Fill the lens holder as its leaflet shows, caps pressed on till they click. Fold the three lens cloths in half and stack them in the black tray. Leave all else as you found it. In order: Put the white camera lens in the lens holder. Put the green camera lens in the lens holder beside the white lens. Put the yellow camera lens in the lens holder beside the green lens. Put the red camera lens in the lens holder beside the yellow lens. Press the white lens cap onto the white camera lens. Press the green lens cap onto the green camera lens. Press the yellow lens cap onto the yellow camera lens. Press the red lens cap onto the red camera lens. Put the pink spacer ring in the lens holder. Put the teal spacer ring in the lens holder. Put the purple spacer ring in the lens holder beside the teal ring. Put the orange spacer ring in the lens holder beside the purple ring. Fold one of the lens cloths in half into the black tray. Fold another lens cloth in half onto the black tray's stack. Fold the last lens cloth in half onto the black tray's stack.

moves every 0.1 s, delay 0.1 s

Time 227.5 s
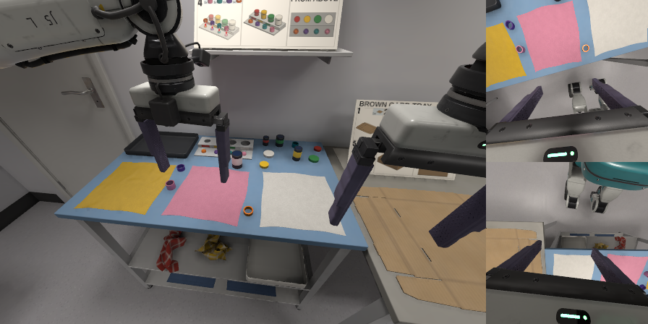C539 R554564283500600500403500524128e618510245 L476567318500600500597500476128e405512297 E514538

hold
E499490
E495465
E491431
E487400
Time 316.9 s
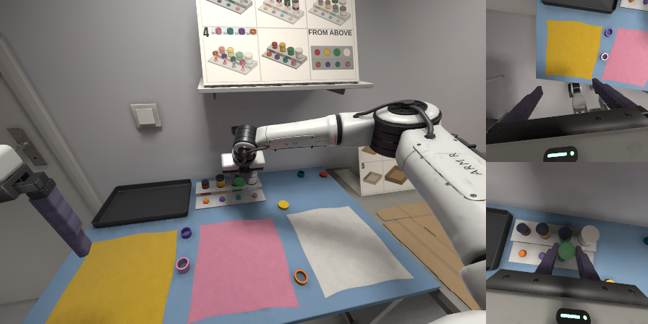C532 R498609382492587549599500516044e572533322 L425570281500600500591500542128e382515220 E475532

hold
hold
hold
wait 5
R499500504
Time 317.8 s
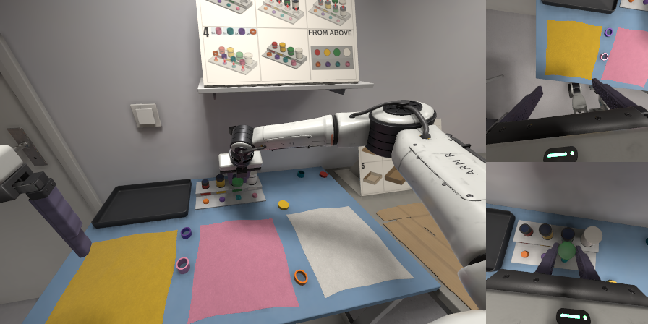C532 R497609382492587549599500516044e571534322 L425570281500600500591500542128e382515220 E475532

R498500510
R496500517
R495500521
R496500521
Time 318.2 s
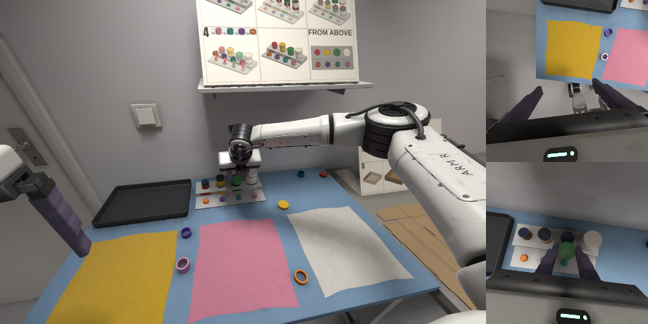C532 R496609386492587549599500516044e569534323 L425570281500600500591500542128e382515220 E475532

R497501517
R498502512
R498502507
R499503503
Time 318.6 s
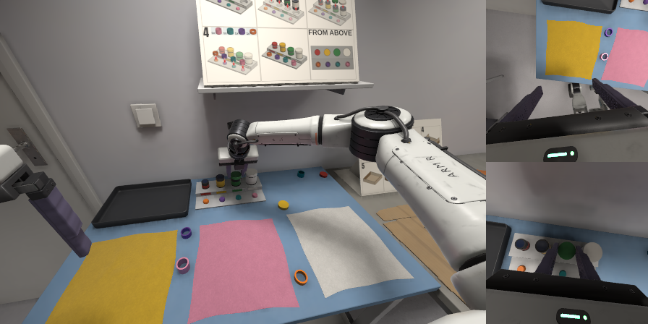C532 R495610393492587549599500516044e564536324 L425570281500600500591500542128e382515220 E475532

R500504501
R500505500
R500504500
hold
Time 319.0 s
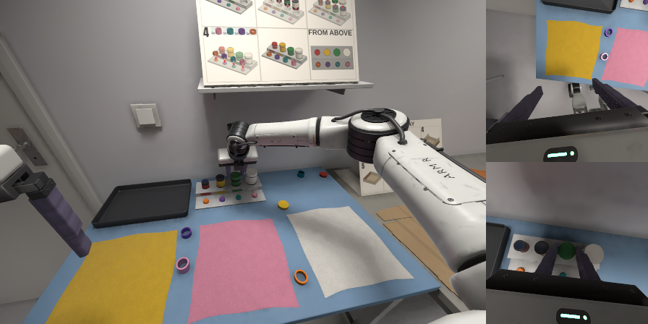C532 R494611394491587549599500516044e563537324 L425570281500600500591500542128e382515220 E475532

hold
hold
R500501500
R500503500
R500503500
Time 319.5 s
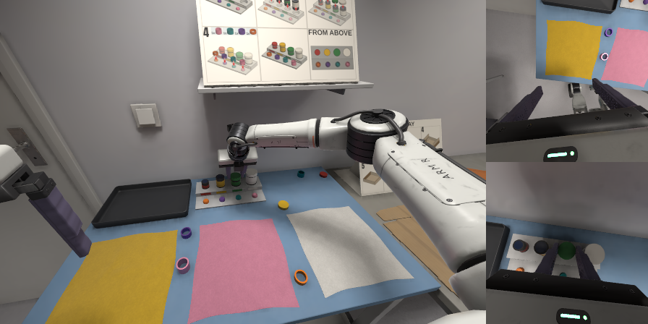C532 R494613394492587549599500516044e563538324 L425570281500600500591500542128e382515220 E475532

R500502500
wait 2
R500503500
R500504500
R500506500
R500507500
R500509500
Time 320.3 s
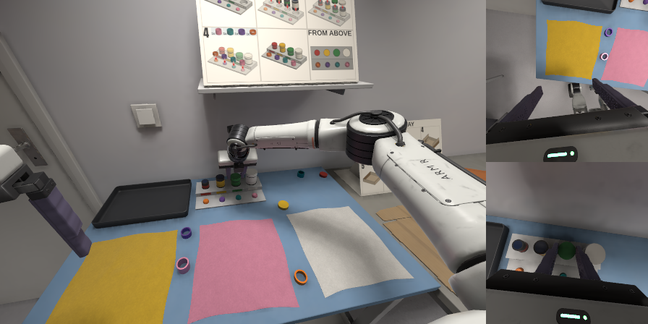C532 R494613395492586550599500516044e563538324 L425570281500600500591500542128e382515220 E475532

R501510500
R501510500
R500511500
hold
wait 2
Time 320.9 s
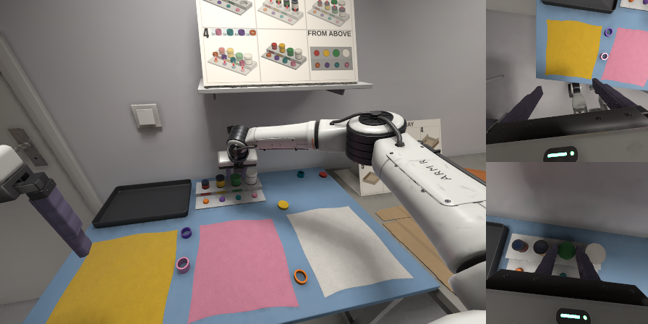C532 R494613395492586550599500516044e563539324 L425570281500600500591500542128e382515221 E475532

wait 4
R500507500
R500503500
R500500500
R500497500
R500495500
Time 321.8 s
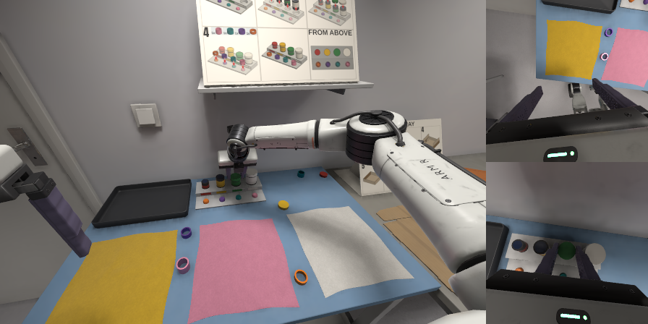C532 R494613394492586550599500516044e563538324 L425570281500600500591500542128e382515220 E475532

R500494500
hold
hold
hold
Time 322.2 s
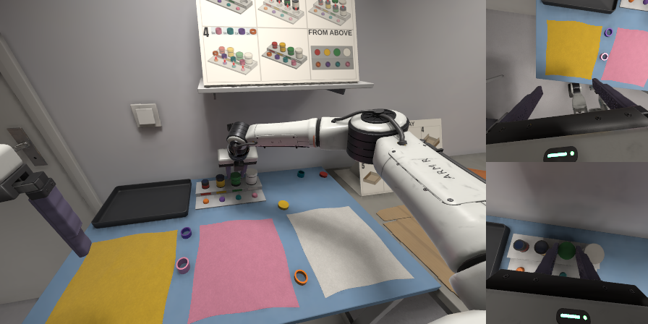C532 R494612394492587549599500516044e564538324 L425570281500600500591500542128e382515220 E475532

R500502500
R500504500
R500505500
R500503500
R500502500
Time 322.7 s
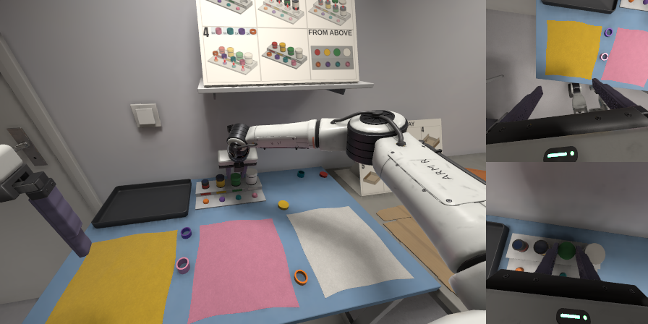C532 R494613394492587549599500516044e563538324 L425570281500600500591500542128e382515220 E475532

hold
hold
R500501500500500500510
R500501500500500500507
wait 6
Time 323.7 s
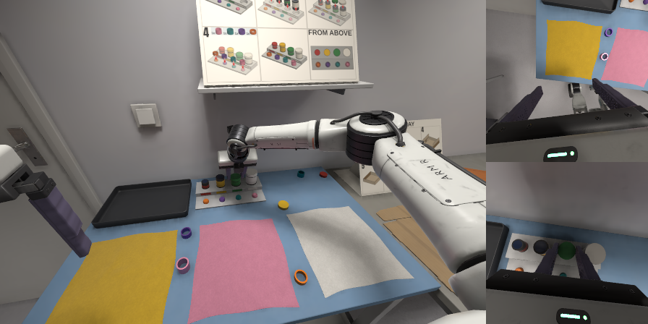C532 R494613394492586550599500516044e563538324 L425570281500600500591500542128e382515220 E475532

hold
hold
R500498500
R500496500
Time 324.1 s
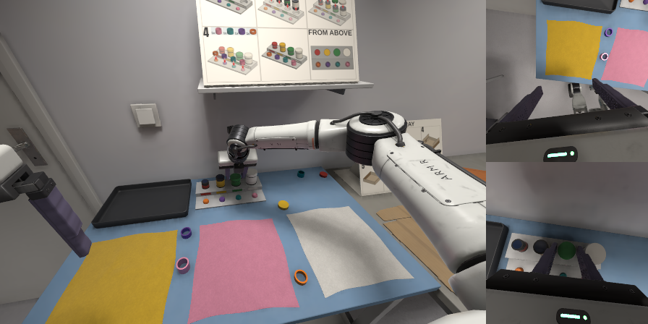C532 R494613394492586550599500516051e563538324 L425570281500600500591500542128e382515220 E475532

R500493500
R500490500
R500490500
R500493500
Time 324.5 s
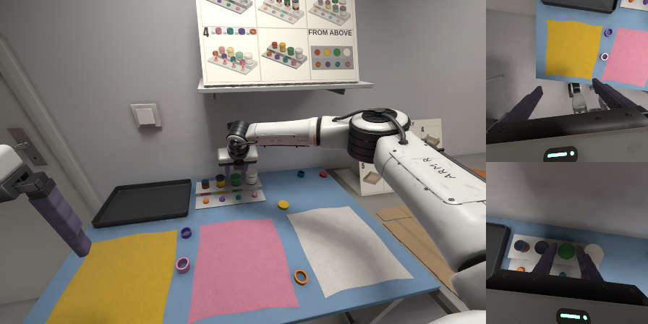C532 R494610394492586550599500516051e564537324 L425570281500600500591500542128e382515220 E475532

R500497500
hold
hold
R501500496e502495499
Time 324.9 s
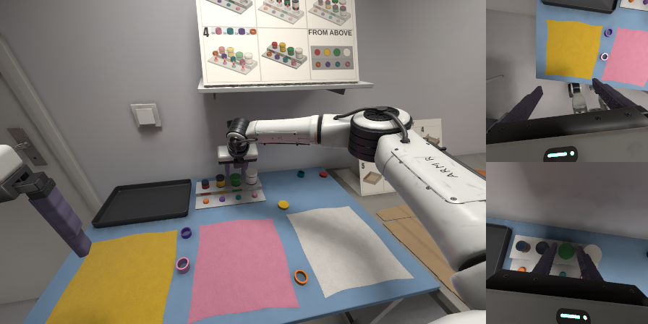C532 R494609394492586550599500516051e564536324 L425570281500600500591500542128e382515220 E475532

R503499491500500500503
R506498482
R508499475
R511499474
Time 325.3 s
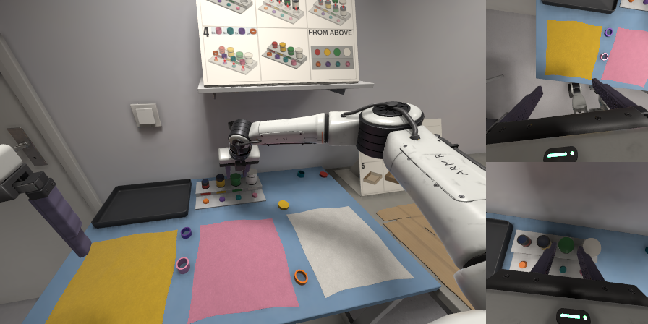C532 R497608387491586550599500516054e569534323 L425570281500600500591500542128e382515220 E475532

R512500475
R516502479
R521503484
R527506487
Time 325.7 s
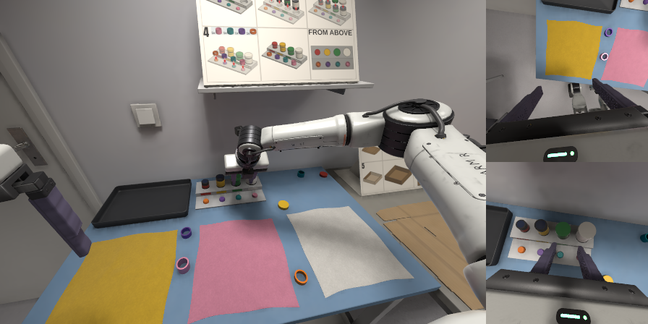C532 R502608378491586550599500516054e576533321 L425570281500600500591500542128e382515220 E475532

R534508489499500500503
R539509489e535503487
R542509489e536503484
R541509489
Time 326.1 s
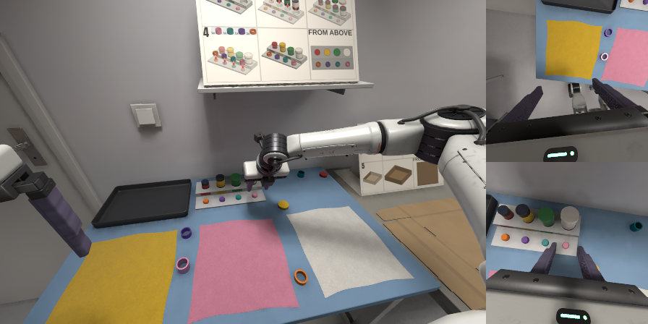C532 R518612373491586550599501516054e590534317 L425570281500600500591500542128e382515220 E475532

R539509489
R534508491
R528507492
R522507494500500499500
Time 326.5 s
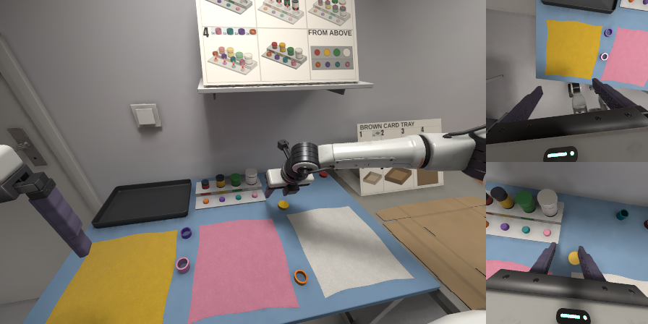C532 R535616368491586550599501516057e608539306 L425570281500600500591500542128e382515220 E475532

R516507496
R509510498
R505513499
R502515500
